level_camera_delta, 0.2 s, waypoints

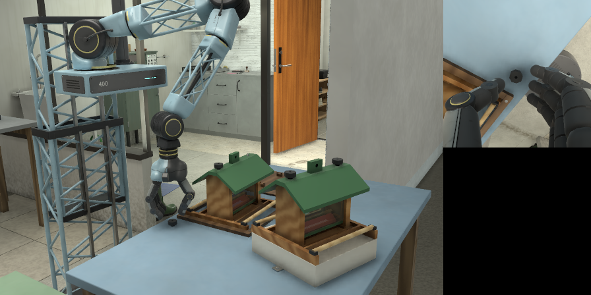R -178 558 1371, -1 100 0, -100 -1 7, 43, tips 0 -34 176, 30 32 178, 0 32 178, -30 32 178. Base. Camera 609, -1 25 97, 100 3 0

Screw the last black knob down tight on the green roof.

R501509499501516499501t500500501i500500500m500501500r500499500 B500500500
